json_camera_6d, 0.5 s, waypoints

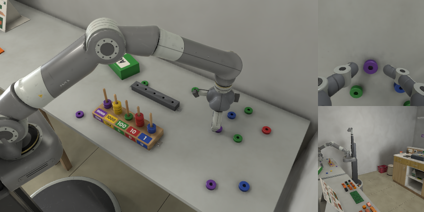R 225 56 1062, 1 68 73, 19 -72 67, 46, tips 0 -36 175, 30 125 157, 0 34 178, -30 125 157. Base. Camera 880, -2 -68 -73
{"arm": {"position": [0.225, 0.056, 1.062], "rotation": [-0.982, -0.132, 0.137, 0.190, -0.719, 0.669], "gripper": 0.046, "thumb": [0.000, -0.036, 0.175], "index": [0.030, 0.125, 0.157], "middle": [0.000, 0.034, 0.178], "ring": [-0.030, 0.125, 0.157]}, "base": [0.000, 0.000, 0.000]}

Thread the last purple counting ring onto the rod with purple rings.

{"arm": {"position": [0.242, 0.062, 1.064], "rotation": [-0.984, -0.118, 0.132, 0.176, -0.724, 0.667], "gripper": 0.047, "thumb": [0.000, -0.036, 0.175], "index": [0.030, 0.125, 0.157], "middle": [0.000, 0.033, 0.177], "ring": [-0.030, 0.125, 0.157]}, "base": [0.000, 0.000, 0.000]}
